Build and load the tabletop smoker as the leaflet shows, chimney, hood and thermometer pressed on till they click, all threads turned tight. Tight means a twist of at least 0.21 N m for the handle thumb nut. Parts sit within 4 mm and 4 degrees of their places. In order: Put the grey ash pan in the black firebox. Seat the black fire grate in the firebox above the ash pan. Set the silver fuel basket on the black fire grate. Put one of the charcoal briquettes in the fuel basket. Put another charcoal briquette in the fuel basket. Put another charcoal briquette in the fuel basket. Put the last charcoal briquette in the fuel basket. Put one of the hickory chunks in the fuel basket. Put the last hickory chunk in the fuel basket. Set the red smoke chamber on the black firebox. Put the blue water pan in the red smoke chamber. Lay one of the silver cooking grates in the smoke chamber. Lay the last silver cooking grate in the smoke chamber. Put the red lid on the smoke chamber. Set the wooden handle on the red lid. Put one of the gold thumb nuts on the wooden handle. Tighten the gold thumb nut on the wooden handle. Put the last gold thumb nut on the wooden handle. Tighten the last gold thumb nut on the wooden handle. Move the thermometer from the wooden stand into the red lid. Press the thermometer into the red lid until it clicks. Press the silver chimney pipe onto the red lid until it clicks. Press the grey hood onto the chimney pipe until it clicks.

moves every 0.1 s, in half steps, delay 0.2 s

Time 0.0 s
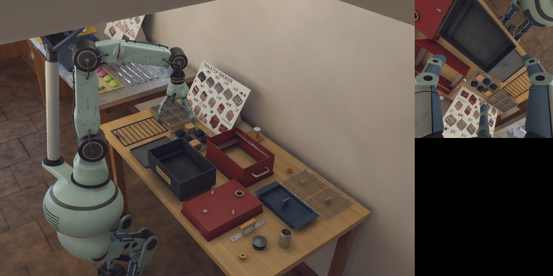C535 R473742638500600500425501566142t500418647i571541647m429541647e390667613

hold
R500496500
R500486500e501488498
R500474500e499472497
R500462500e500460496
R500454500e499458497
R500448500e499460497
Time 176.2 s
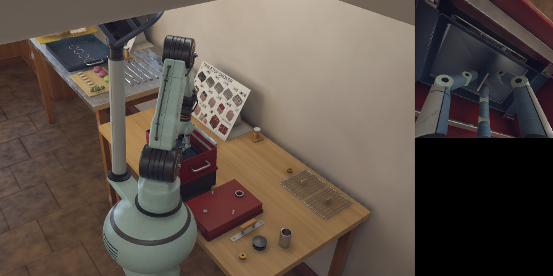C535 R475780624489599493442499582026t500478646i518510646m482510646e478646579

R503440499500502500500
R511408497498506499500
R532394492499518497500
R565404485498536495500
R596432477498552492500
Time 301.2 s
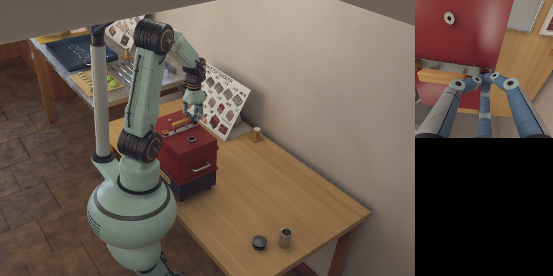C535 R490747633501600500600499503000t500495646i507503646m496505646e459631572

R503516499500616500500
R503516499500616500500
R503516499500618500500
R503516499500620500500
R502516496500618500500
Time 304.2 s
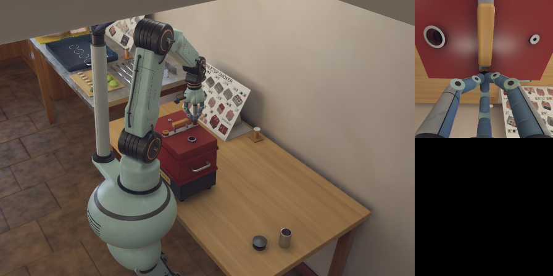C535 R490746633502600500468501595000t500494647i508504647m495505647e459631571

R500500500498386499500t500504498
R500500500498384499500
R498500499500384500500
R498500499499388502500
R498500499498388499500
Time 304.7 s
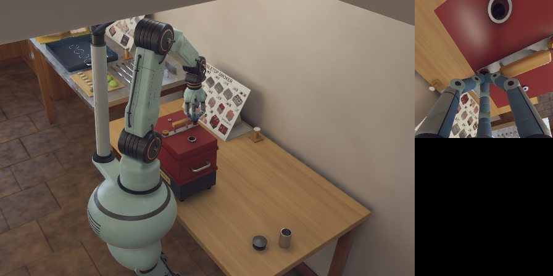C535 R490746634501600500401501517000t500494647i508504647m495505647e459631571

R500502500498386499500
R500502500500392500500
R500512500500430500500t500503498
R500520500500482500500
R501518498500544500500
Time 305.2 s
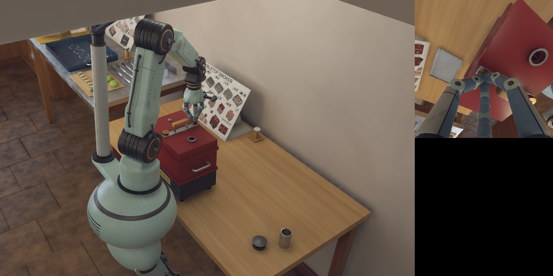C535 R490747634502600500427501432000t500494647i508504647m495505647e459631572

R501518498500592500500t500508496i490496495m509494495
R501518498500614500500t500512494i485493491m514491491
R501518498500616500500m514490491
R501518498500618500500
R501518498499616502500t500511494
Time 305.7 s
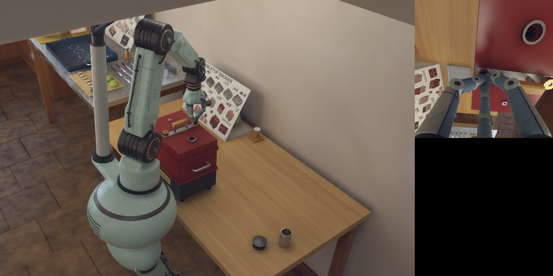C535 R490747634502600501400502500000t500495646i508503646m496505646e459631572

R497518496499620502500
R497518496500618500500t500512494i485494491m513488491
R496518498499620497500
R496518498499620497500
R496518498500618500500
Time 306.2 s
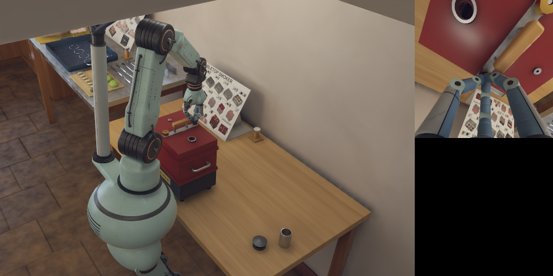C535 R491747633502600500452501588000t500495646i508502646m497506646e460631572

R498518499502616501500
R497518501502618501500i485494492
R497518501500616500500
R499518502500618500500
R499518502502618501500
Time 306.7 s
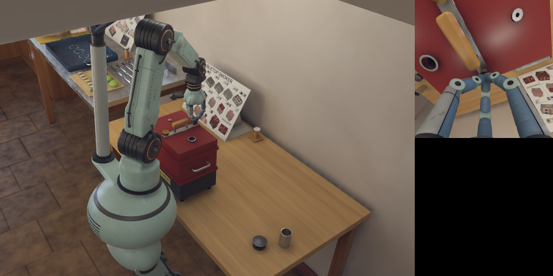C535 R490747633502600499563499578000t500495646i508502646m497506646e459631572

R501518503502618501500
R502518501500620500500
R502518501501620498500
R502518501501620498500
R502518501500618500500
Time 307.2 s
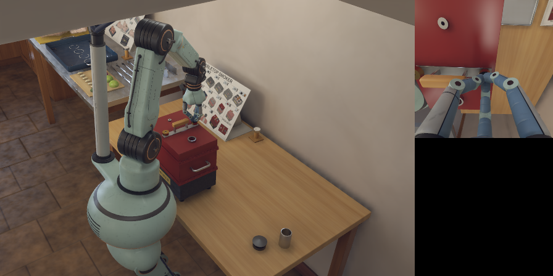C535 R490747633501600500600499492000t500495646i508502646m497506646e459631572

R504518500500616500500
R504518500500618500500
R503518499501618498500
R504518497498618499500
R504518497498612499500
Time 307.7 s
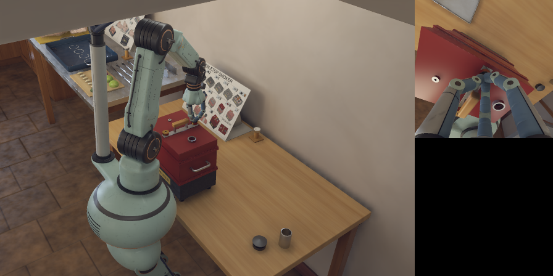C535 R490747634501600501540500409000t500495646i508502646m497506646e459631572

R502518496498570499500
R502518496
hold
R502518496498504499500
hold
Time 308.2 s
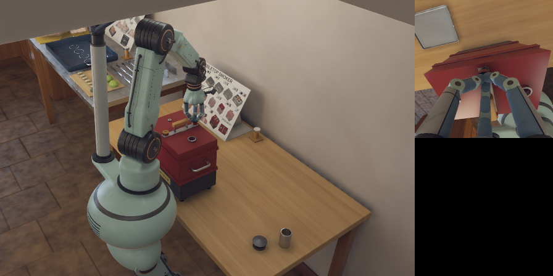C535 R490747634501600500490500401000t500495646i508502646m498506646e460631572

hold
R502506496
R502496496498494499500
R501494498500454500500
R498496499500410500500
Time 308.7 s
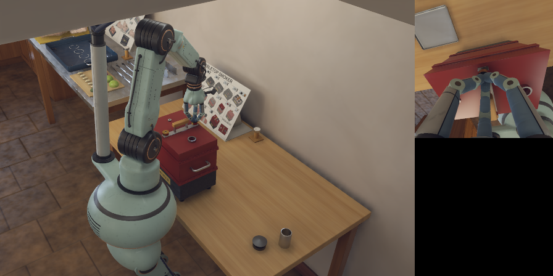C535 R490747633501600499491499400000t500494647i508502647m497505647e459631572

R500500500500390500500
R500500500500384500500
R500500500500386500500
R500500500498386499500
R500502500497384501500
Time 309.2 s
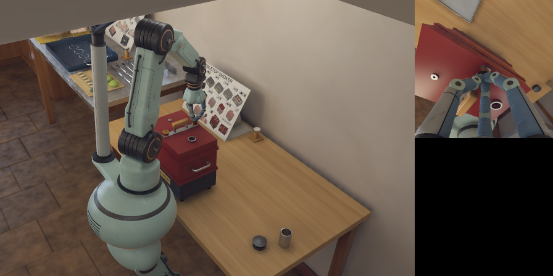C535 R490746633501600500577499436000t500494647i508502647m497505647e459631571

R500502500499384502500t500506497i492498496m506493496
R501500498499386502500t500504498i495500497m503495497
R501500498500384500500t500504498i495500498
R500500500500384500500m504495497
R500500500497384501500
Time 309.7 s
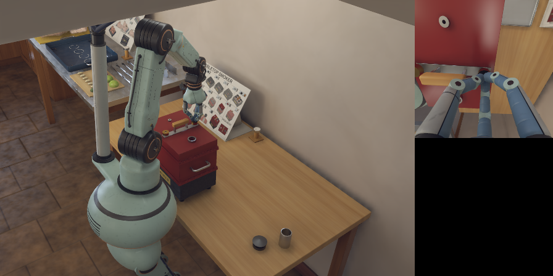C535 R490746633501600500588499547000t500494647i508503647m496506647e459631571

R500500500497384501500
R500502500499384502500t500504498
R500502500500386500500
R500500500500386500500
R500500500500384500500
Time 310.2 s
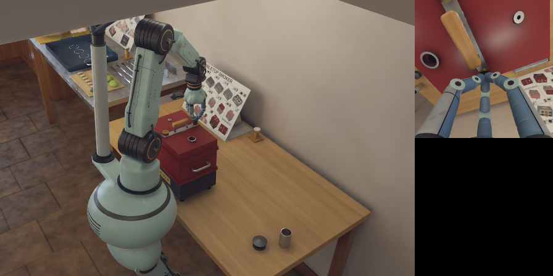C535 R490746633501600500511500599000t500494647i508504647m495506647e459631571

R500500500497386501500
R500500500497386501500
R500500500500386500500
R499500497500386500500m504496497
R499502497500384500500
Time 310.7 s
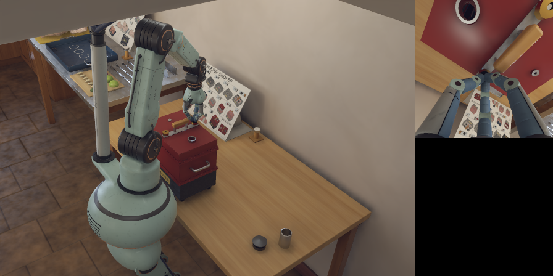C535 R491746634501600500417501556000t500494647i508504647m495506647e459631571

R499502497498384499500t500503498
R498502499498384499500
R500500500500382500500
R500502500499390502500
R500512500500430500500
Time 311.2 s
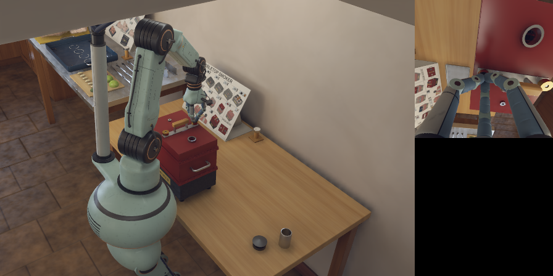C535 R490746633501600500411501454000t500493647i508504647m495506647e459631571

R500520500500484500500
R500518500500546500500t500505497i493497496m506494496
R500518500500592500500t500510495i488494493m511491493
R500518500500614500500t500512494i485493491m514489491
R501518498500618500500t500510495i486494493m512490492
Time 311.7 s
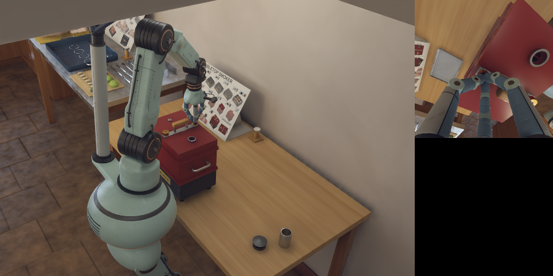C535 R490747633501600500406502467000t500494646i508503646m496506646e459631572

R501516498500616500500t500511495i485493492m512489492
R501516498500620500500t500512494m513488491
R497518501500620500500
R494518499500620500500t500512494
R494518499500618500500
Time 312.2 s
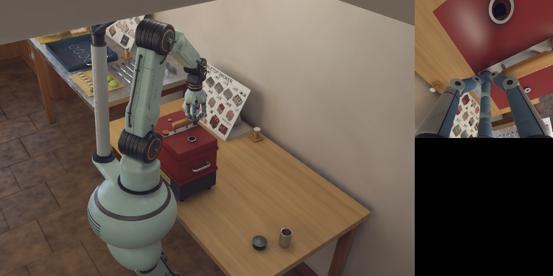C535 R491747633501600500419501558000t500495646i508500646m498506646e460631572

R496518500500620500500
R496518503500620500500
R498518504501618498500
R500518504501620498500
R500518504502616501500
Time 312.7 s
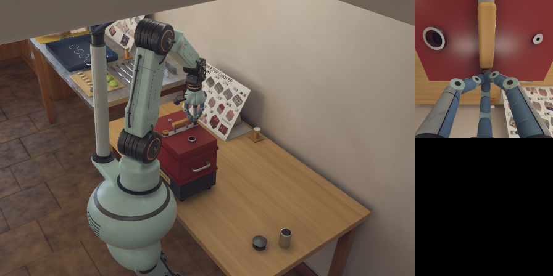C535 R490747633502600499514501599000t500495646i508501646m498506646e459631572

R503518504502616501500
R504518505503618499500
R504518505501618498500
R505518503501620498500
R505518503501616498500
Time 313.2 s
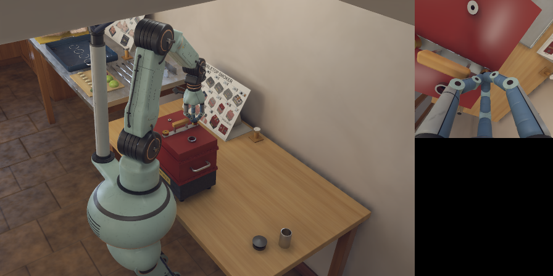C535 R490747633501600500594500535000t500494646i508501646m498506646e460631572

R506518501501618498500i484495491
R508518502501616498500
R509518500499618497500
R507518499498616499500
R507518499498618499500
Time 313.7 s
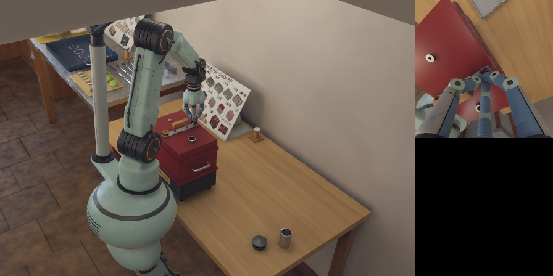C535 R490747633501600500575500434000t500494646i508501646m498505646e460631572

R507518499499618497500
R506518497499610497500
R502518496498570499500
R502518496498528499500
hold
